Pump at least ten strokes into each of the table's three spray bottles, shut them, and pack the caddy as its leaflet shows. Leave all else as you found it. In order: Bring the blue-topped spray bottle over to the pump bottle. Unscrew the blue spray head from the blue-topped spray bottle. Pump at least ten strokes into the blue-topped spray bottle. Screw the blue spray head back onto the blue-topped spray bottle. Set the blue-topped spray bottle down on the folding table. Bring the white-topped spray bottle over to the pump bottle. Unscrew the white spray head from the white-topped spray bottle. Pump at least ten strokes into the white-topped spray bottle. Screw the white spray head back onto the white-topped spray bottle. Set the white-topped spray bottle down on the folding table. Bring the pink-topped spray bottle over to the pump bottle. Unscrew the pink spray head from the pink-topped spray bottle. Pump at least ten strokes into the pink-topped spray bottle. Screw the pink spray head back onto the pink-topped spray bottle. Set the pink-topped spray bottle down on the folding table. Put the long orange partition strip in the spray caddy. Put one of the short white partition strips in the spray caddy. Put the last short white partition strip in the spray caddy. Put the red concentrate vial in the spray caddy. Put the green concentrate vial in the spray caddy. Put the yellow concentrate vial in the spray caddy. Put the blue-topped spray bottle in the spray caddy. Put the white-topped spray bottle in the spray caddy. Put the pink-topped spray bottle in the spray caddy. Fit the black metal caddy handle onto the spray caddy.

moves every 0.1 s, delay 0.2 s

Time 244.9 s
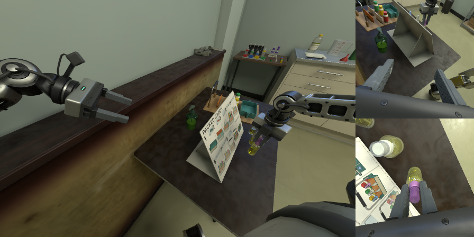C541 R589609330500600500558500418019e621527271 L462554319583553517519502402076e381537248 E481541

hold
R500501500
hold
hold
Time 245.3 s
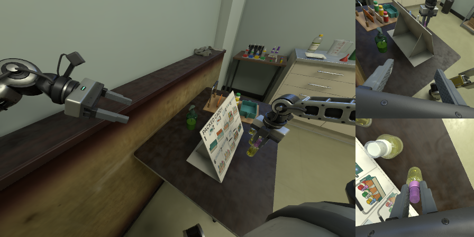C541 R589611330500600500557500418019e621528272 L462554319583553517519502402076e381537248 E481541

hold
R500501500500500500531
hold
hold
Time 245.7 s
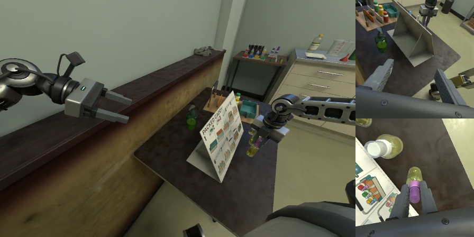C541 R589611330500600500557500418020e621528272 L462554319583553517519502402076e381537248 E481541

hold
hold
hold
hold
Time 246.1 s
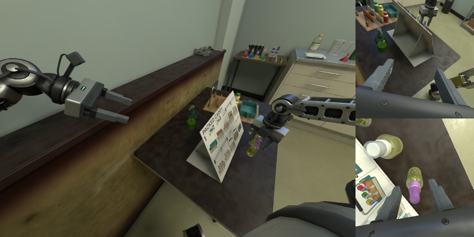C541 R589611330500600500557500418050e621528272 L462554319583553517519502402076e381537248 E481541

hold
hold
hold
hold
